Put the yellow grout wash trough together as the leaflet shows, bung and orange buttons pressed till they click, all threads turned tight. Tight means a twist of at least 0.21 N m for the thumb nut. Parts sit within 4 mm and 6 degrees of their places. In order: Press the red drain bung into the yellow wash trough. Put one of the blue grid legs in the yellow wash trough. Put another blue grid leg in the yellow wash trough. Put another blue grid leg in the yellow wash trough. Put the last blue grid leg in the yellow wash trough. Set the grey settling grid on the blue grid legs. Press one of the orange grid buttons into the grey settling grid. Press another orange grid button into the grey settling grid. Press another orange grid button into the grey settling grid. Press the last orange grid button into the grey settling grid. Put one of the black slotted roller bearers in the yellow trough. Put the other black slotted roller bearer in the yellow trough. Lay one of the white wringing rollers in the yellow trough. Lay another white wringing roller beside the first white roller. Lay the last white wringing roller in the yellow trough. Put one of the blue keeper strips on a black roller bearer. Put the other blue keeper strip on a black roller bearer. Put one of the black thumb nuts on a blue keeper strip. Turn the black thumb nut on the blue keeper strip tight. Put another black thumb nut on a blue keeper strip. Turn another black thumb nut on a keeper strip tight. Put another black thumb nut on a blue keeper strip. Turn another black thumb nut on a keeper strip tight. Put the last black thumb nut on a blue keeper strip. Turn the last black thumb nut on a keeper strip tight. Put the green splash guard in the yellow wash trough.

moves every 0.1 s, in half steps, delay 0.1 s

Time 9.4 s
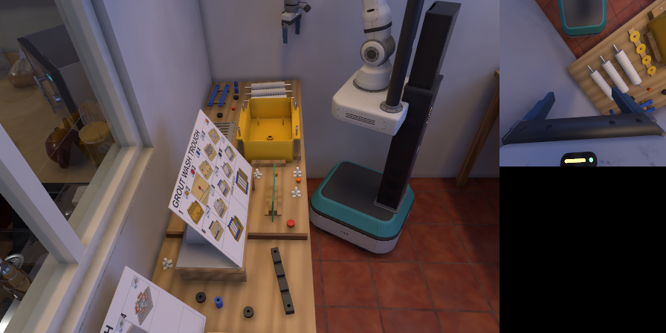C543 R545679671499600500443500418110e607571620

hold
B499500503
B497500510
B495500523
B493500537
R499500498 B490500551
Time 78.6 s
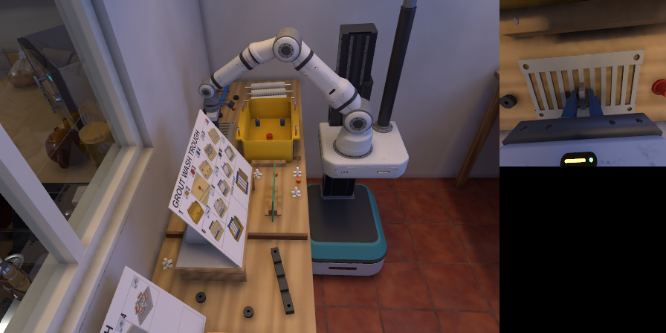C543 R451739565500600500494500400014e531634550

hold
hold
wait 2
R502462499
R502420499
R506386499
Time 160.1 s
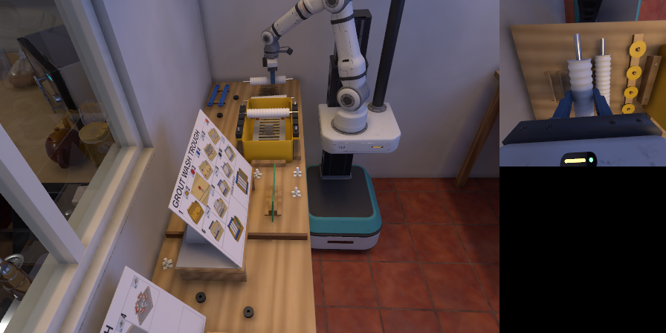C543 R519717641500600504500504400039e582610594

R496442394521502500500
R497460384521502500500
R496472382522502499500
R495476380523502500500
R494478378523502500500
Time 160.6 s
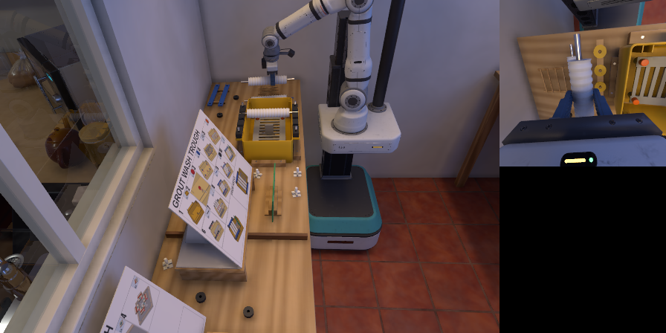C543 R518704611501597525498525403039e598606579

R496478377522502499500
R494478378522502499500
R496478377522502499500
R495478376522504499500
R495480376522504499500
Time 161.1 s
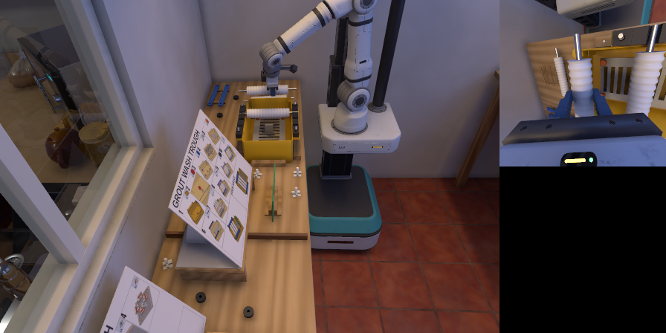C543 R517698578502589545497545411039e598606576

R495486376522502499500
R495496380522502499500
R495518401518502499500
R496540426513502499500
R498548462
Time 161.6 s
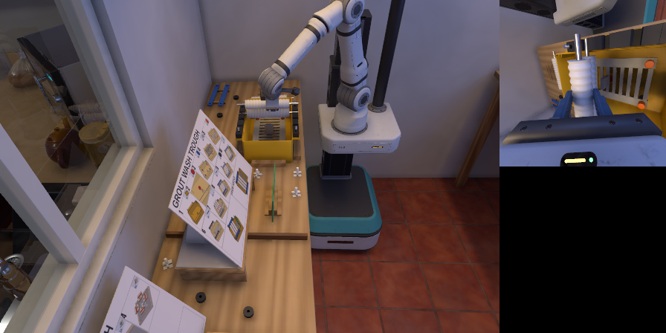C543 R516699547504578562495563422039e581610560

R499546487
R500528500
hold
hold
hold
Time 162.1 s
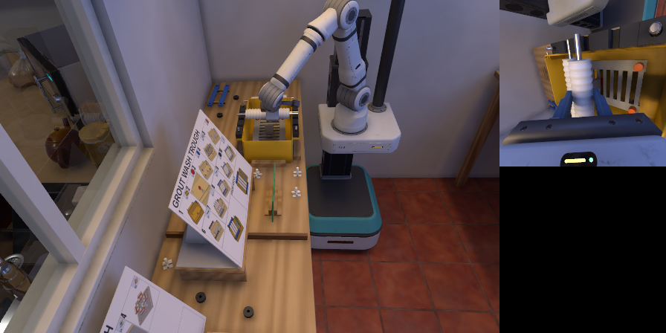C543 R516705545504578563495563422039e578611557

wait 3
R500510500502500499500
R502520499501500497500
R501522497
R500518500
R500518500
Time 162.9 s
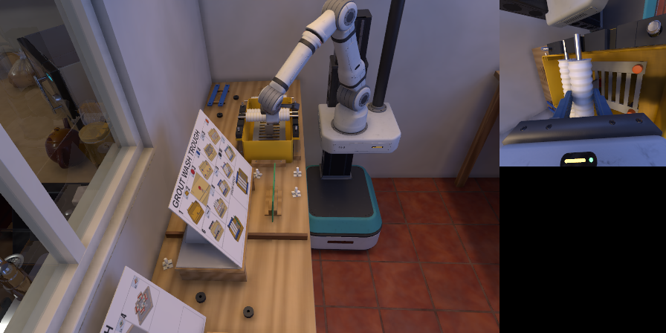C543 R517708545505577563496563423039e576612556

R500516500
R500508500
R500502500
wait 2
R500500500500500500510
R500500500500500500507
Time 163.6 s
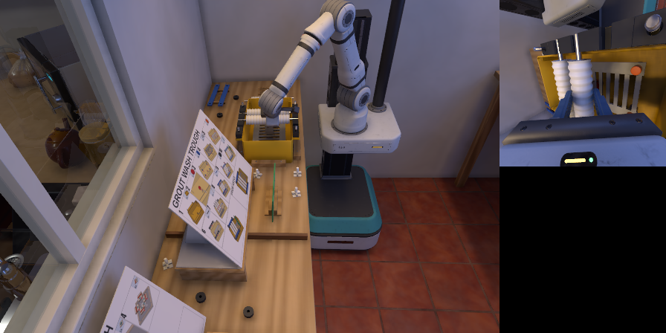C543 R516712545505578563495563423039e575613555

hold
hold
hold
hold
hold
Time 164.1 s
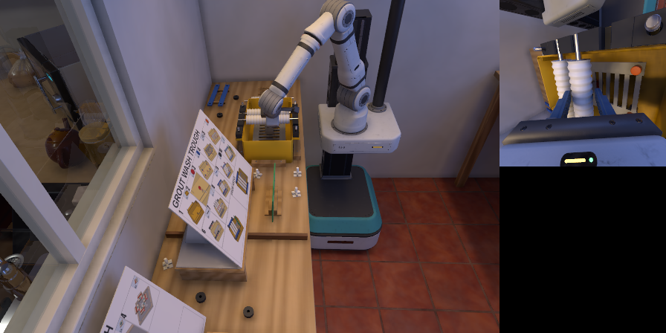C543 R516712545505578563495563423046e574613555

R500478484
R497454471
R498432480498500501500
R500422507496500500500
R503430545490500499500
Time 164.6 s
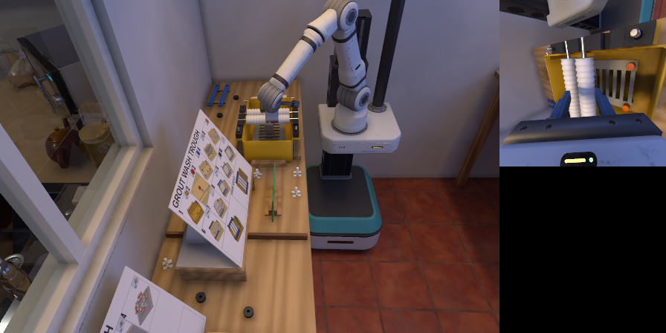C543 R516699542505579562495562422046e579611558

R503448577484498500506
R505474599479498500500
R506496610476498502500
R506512613476498502500
R507522614476498502500
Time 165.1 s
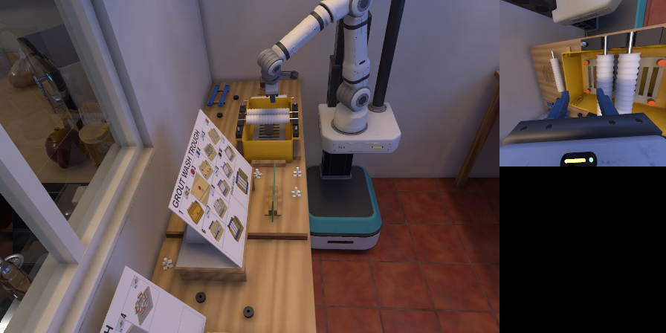C543 R517693565503588547496547412052e592607571

R506530613475498501500
R505534611477496500500
R505536611478496501500
R504538609476498502500
R505542608476498502500
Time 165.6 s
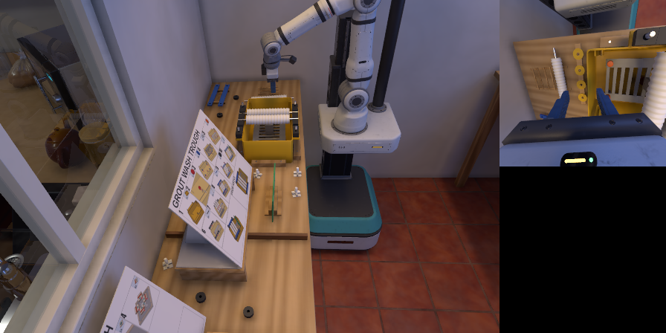C543 R518702598501597523498523403052e602606578

R505546608477498500500
R504550606477496500500
R501556601479496500500
R503562584484498500500
R502564563487500501500
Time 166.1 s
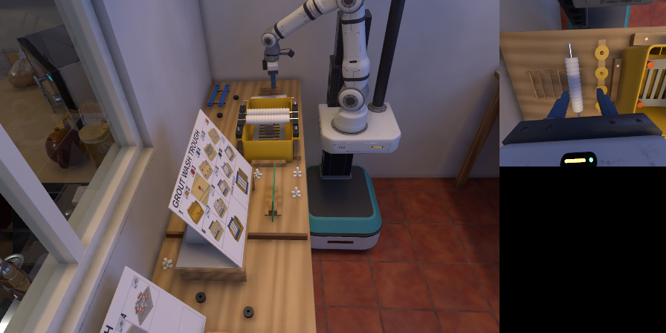C543 R519714623500600505500505400052e592607583

R501558534
R500546512
R500526500
hold
hold
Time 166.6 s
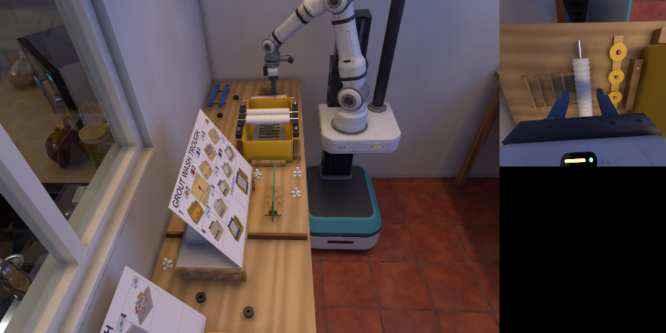C543 R519725630500600500500500400052e582609591

hold
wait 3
R499524498
R499548498497498499500
R499554498
R500544500500500500500
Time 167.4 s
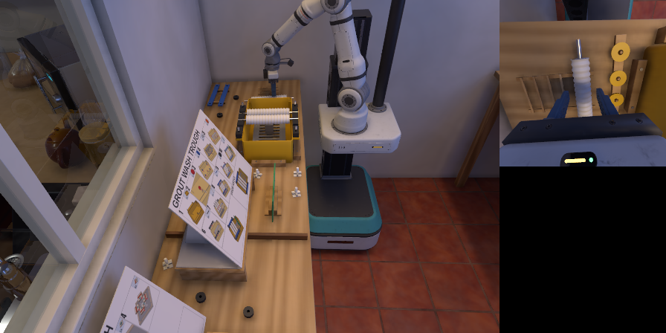C543 R519730629500600500501500400052e579610593

R502536499
R500530500
R500518500
hold
hold
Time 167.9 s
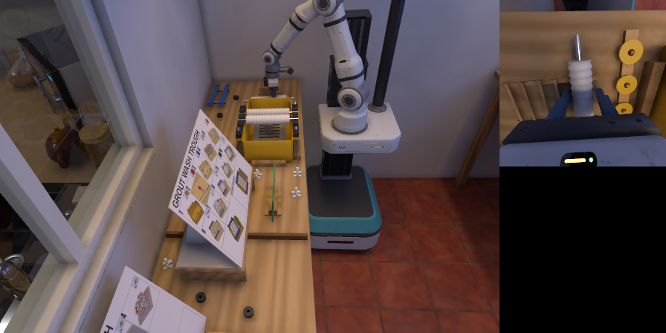C543 R519739629501600500501500400052e573612596

R500498500500500500460
R500498500500500500460
R500498500500500500460
R500500500500500500460
R500500500500500500460
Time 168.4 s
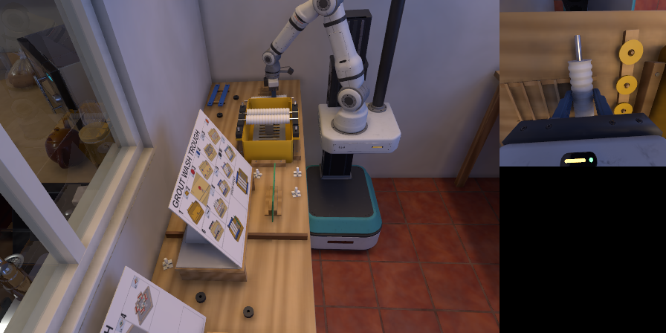C543 R519739629500600500501500400040e574612596

hold
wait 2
R500464500
R499424498
R501392490503500501500
R500380479504500500500
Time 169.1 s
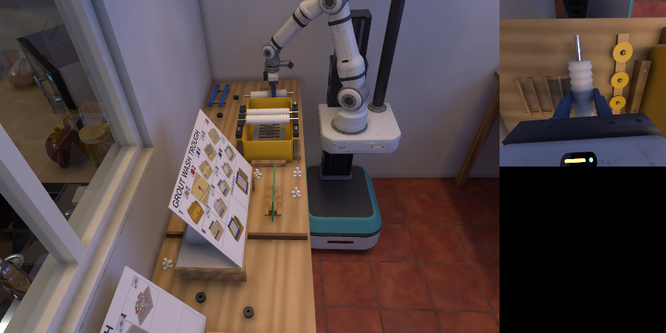C543 R519729629500600500501500400039e578610593

R498380457509502499500
R498392437513502499500
R497418411518502499500
R497444395521502500500
R495466385523502500500
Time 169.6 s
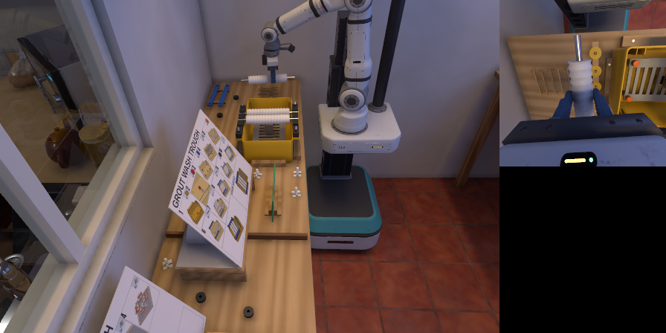C543 R519702612501599512499512401039e598606580

R494480378523502500500
R495488376523502500500
R495490376525502499500
R496488375525502499500
R495488376523502500500
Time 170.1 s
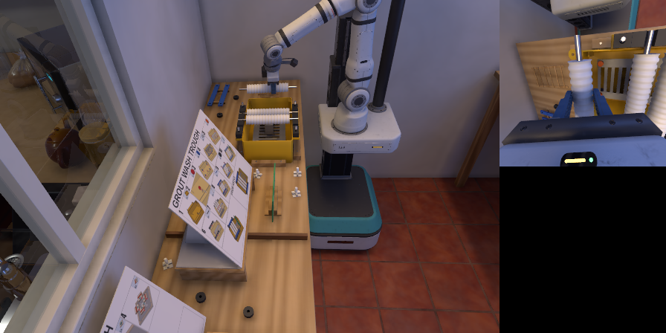C543 R518696580501594535498535406039e603606577

R495488376523502500500
R494490374524504498500
R494496371524504498500
R496506377524502498500
R496526398520502498500
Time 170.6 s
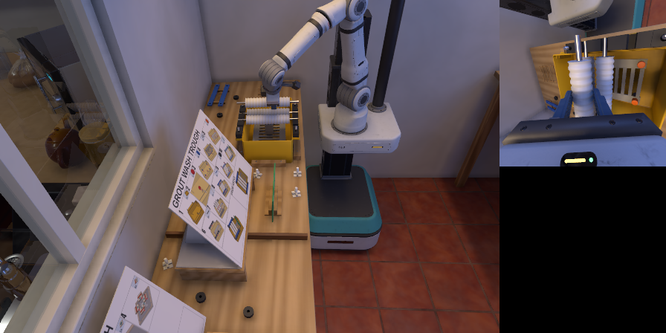C543 R517694546503583555496555417039e587608566

R496544426513502499500
R497552460507500500500
R500548484
R501528497
R500510500
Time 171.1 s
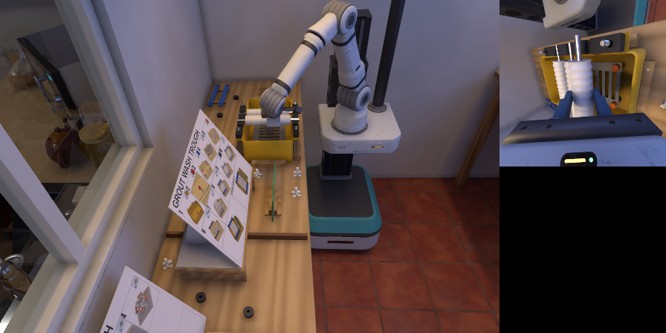C543 R517705533504578562495563422039e575614551

hold
hold
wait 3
R498508504501502497500
R494518506
R495522503
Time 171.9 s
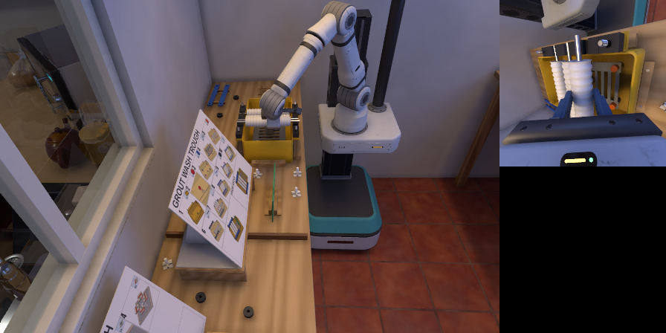C543 R517706533505578562495563422039e574614550

R498520501
R500518500
R500514500
R500508500
hold
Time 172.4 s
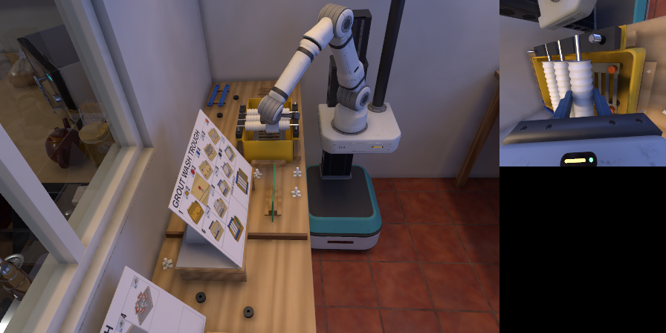C543 R516711533506578563495563422039e572615549

hold
hold
R501500502500500500510
R500500500500500500507
hold
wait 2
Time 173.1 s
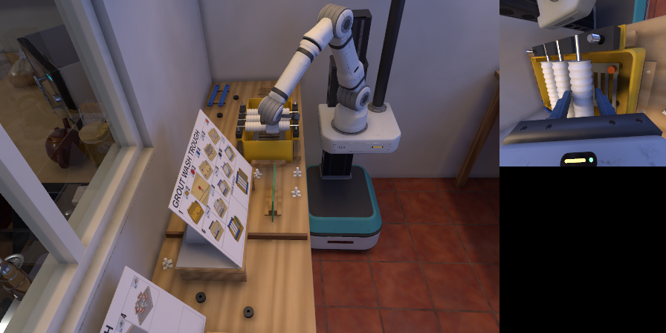C543 R516712533506578562495563422046e572616549

hold
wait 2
R498476485
R497452471
R494432482498504501500
R490424511497510502500
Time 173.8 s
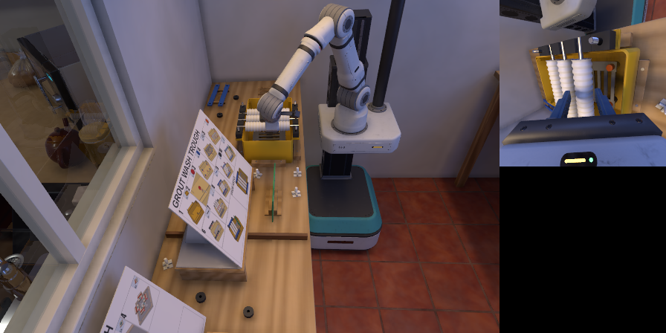C543 R516705530506578562495563422046e573615549

R477428548491520505500
R462442578489530509500
R452464595488538512500
R448480602487542514489
R448492605488542516500
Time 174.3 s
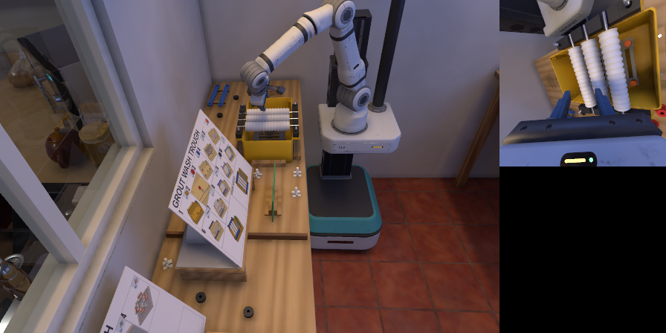C543 R506690547514584552471554421046e575612559

R444500607490542518500
R444506607492540518500
R444510607492540518500
R444512607493540520500
R441516606496540521500
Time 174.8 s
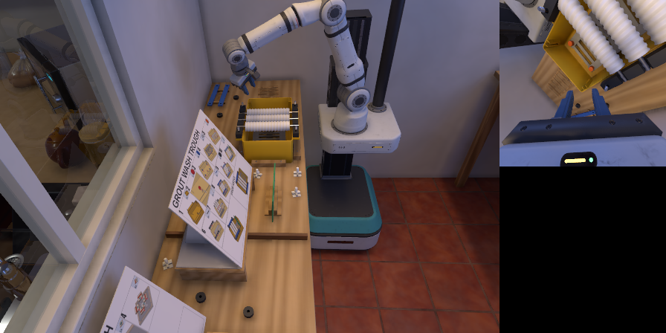C543 R491691576518591537435539435035e570612570

R441518606498540520500
R441520606500538521500
R441522609501538522500
R440526607503538521500
R441530609505538520500
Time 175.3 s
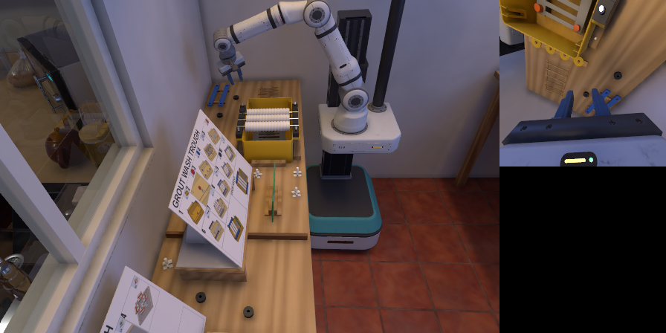C543 R476696605513595529410523464035e560616580

R441534606505536520500
R443540605507536519500
R444546602508536518500
R446558599509532516500
R451570591509528516500
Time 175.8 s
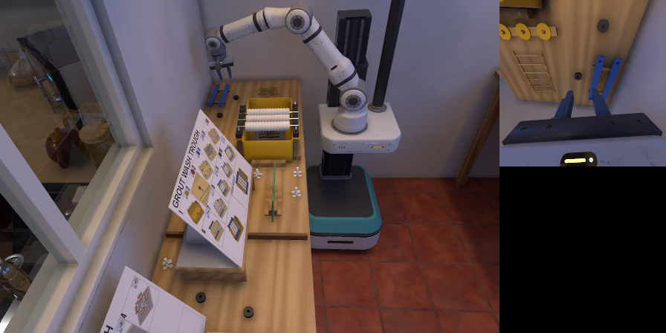C543 R461706633507595531400508498035e546626591

R461582569507522512500
R475586545507516508500
R486572520
R494552506
R498526501
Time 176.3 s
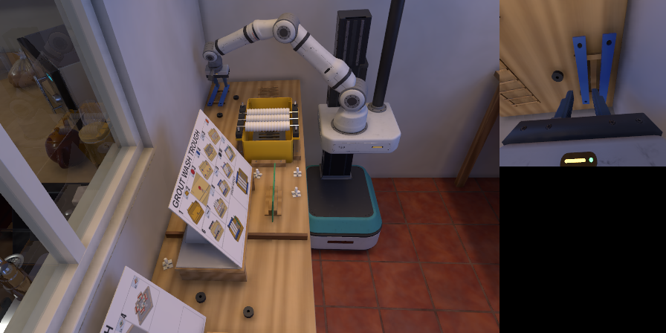C543 R454725647506594534401501513035e534638600

R499510498
R501502497
hold
hold
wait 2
R497530495499500503500
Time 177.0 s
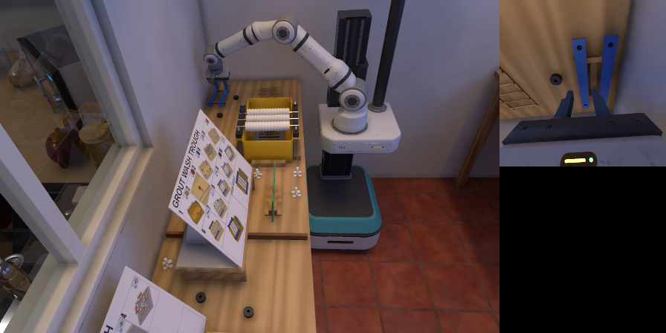C543 R454728646505594534401501513035e534639600

R497560490
R498562492
R498544497
R499524498
hold
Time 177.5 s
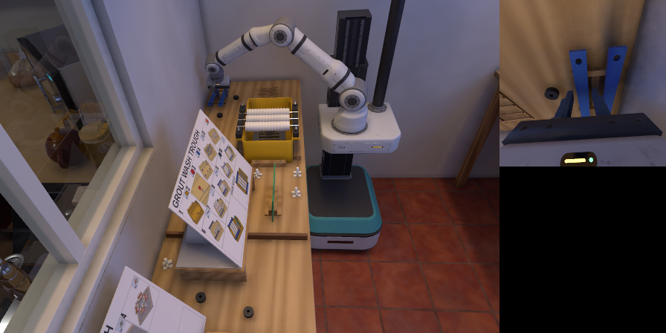C543 R453739645504594534401500513035e531642600

hold
R500498500500498500465
hold
hold
hold
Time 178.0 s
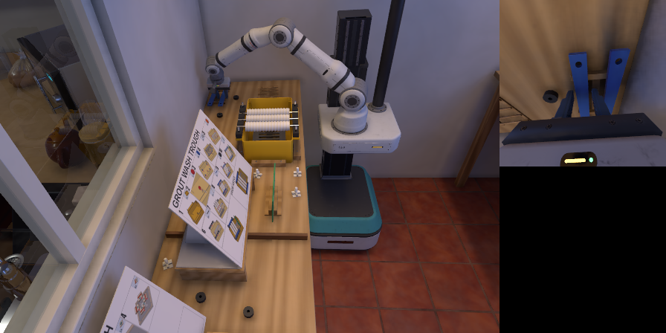C543 R453740645504594534401500512025e530642600

hold
hold
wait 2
R502466499
R504430495
R515402482
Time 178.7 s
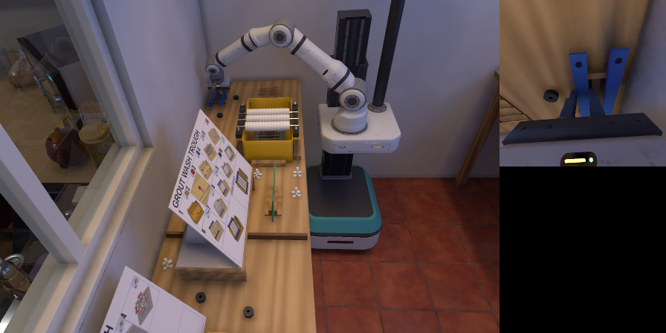C543 R453738645504594534401500512023e531641600

R525396467
R540400449
R553412436
R562430424
R567442417
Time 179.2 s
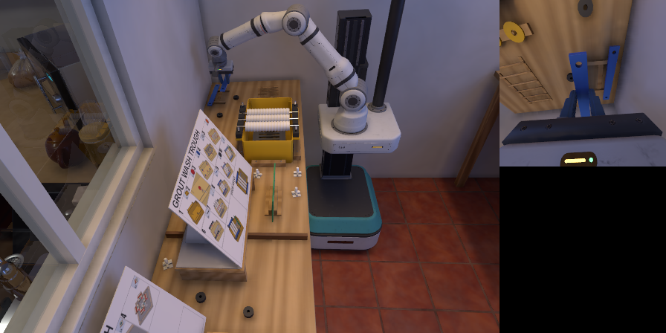C543 R463710633503594534401499512023e549623590

R570454410500498500500
R573464407
R575472406499498498500
R575478406
R576484405
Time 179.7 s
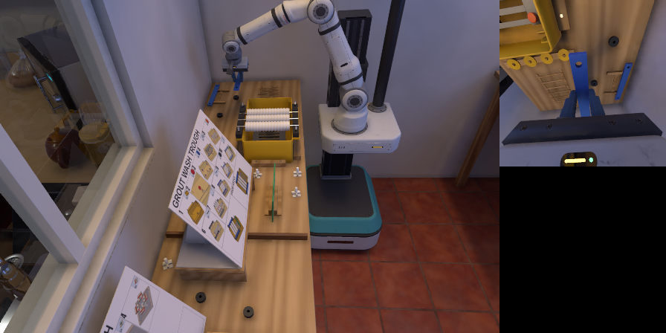C543 R480700611502594534401499510023e566613581

R575488403
R575492403500498500500
R575494403
R575494403
R575494403499500498500
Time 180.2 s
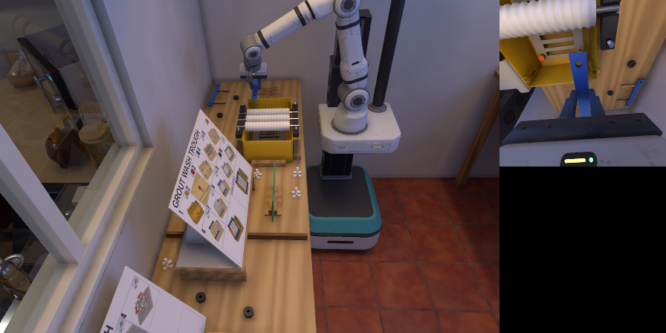C543 R501697585502594535400499509023e586607575

R575494403499498498500
R575496403
R575496403
R575498403
R575500406499498498500
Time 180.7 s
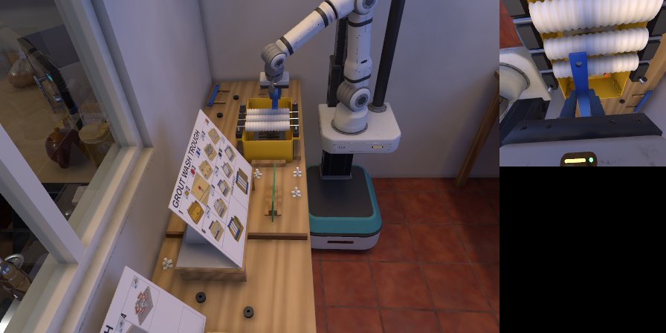C543 R523695557502594535400499508023e601606575

R569502411
R555504428
R541510448497500499500
R521522472
R506530490
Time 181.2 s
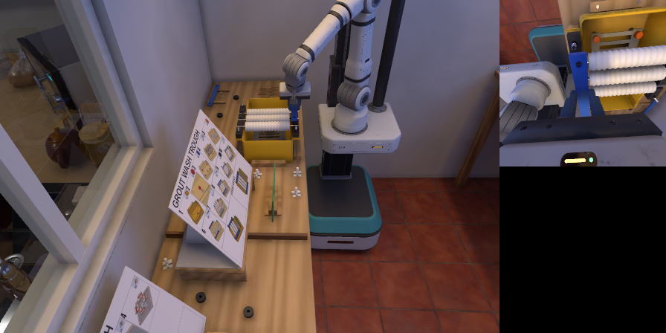C543 R538696539502594534400499507023e602606575

R499522498
hold
hold
hold
hold
hold
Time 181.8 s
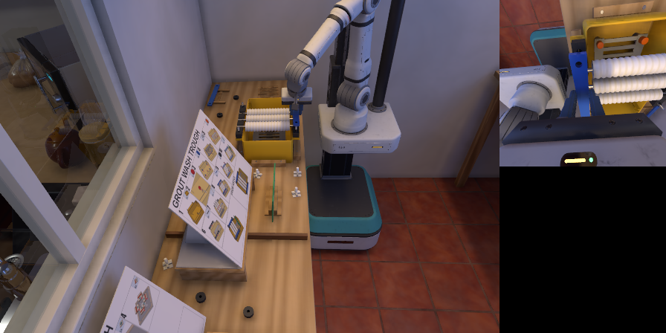C543 R538700538502594534400500507023e601606574

hold
R500508496
R499516491
R499520494
R499518498
R500510500
hold
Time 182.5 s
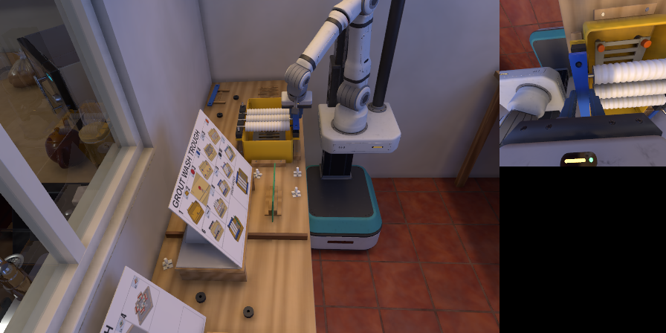C543 R538704536502594534400500507023e599606572

hold
R500512500
R500524500
R500518500
R500516500
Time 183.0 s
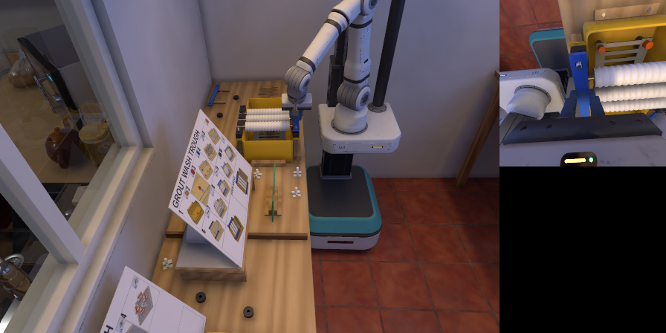C543 R538705536502594534400499507023e598606572

hold
hold
R500500500499500498510
R500500500499500498504
hold
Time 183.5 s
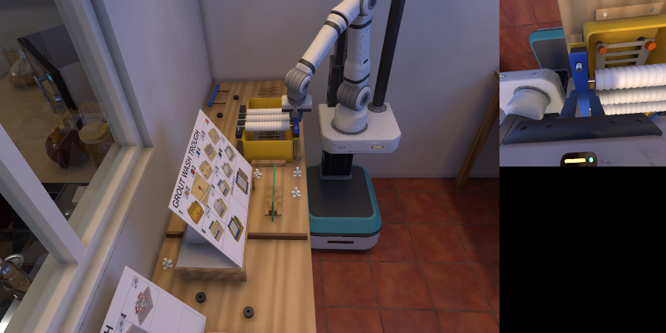C543 R538707536502594534400500507023e597606571

R500500500
hold
hold
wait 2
R500474500
R498450504
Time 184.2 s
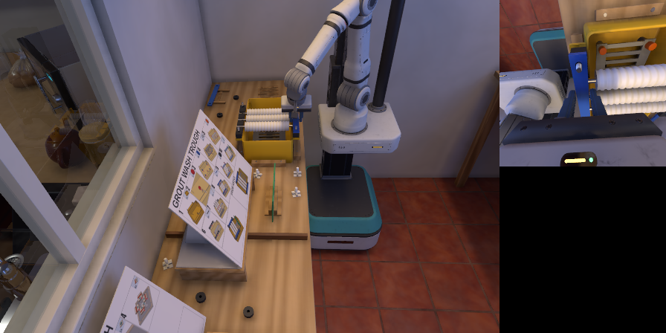C543 R538707536503594534400500507027e597606571

R483450522497500502500
R464466542493500504508
R443484566489498504500
R427498582485498506500
R419508591484498509500
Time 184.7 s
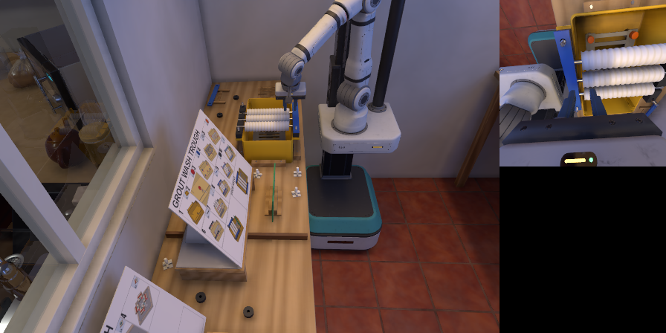C543 R531698545500596529400499506029e602606576

R418512594484498509500
R418516594486496508500
R417520592486496508500
R417522592484498509500
R418522594484500509500
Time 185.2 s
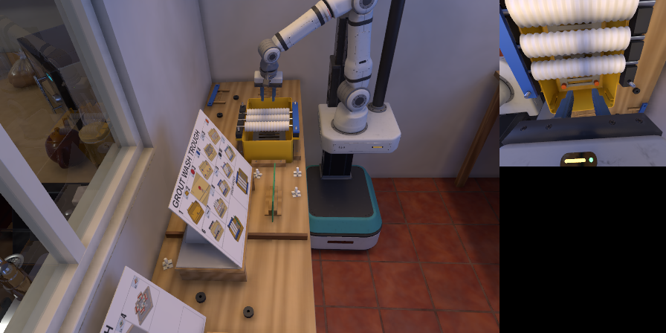C543 R509701570493599514400493505035e597606576

R418524594484498509500
R417526592483498507500
R417526592483500507500
R417526592484500509500
R417526592484498509500
